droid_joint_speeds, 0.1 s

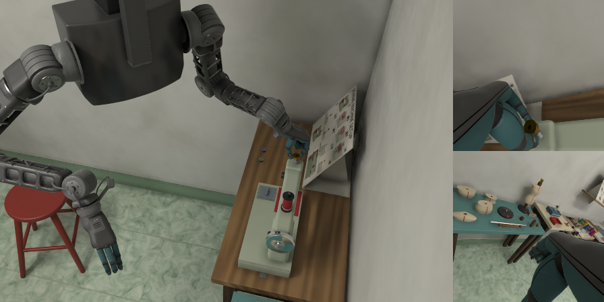R joints -16 57 -22 133 10 -63 55, 373 -258 269, 0 0 -100, 100 -1 0, 96, tips 15 -12 123, 21 106 124, 4 106 125, -13 107 122. L joints -25 14 15 130 -15 -90 63, 332 447 276, 2 0 -100, -34 -94 0, 10, tips 14 -29 124, 15 -63 126, 6 -44 69, -10 -40 61. Torso joints 560. Base. Camera 1165 -375 1355, -62 39 -68, 52 85 2

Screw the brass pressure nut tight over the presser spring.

[0.01, -0.02, -0.02, 0.00, -0.02, -0.01, 0.00, 0.00, 0.000, 0.000, 0.000, 0.000, 0.000, 0.000, 0.000, 0.000, 0.000, 0.000, 0.000, 0.000, -0.70, 0.64, 0.32, 0.12, 1.17, 1.12, -0.93, 1.00, 0.000, 0.000, 0.000, 0.000, 0.000, 0.000, 0.000, 0.000, -0.010, 0.000, -0.005, -0.011, 0.001, 0.000, 0.000, 0.00]
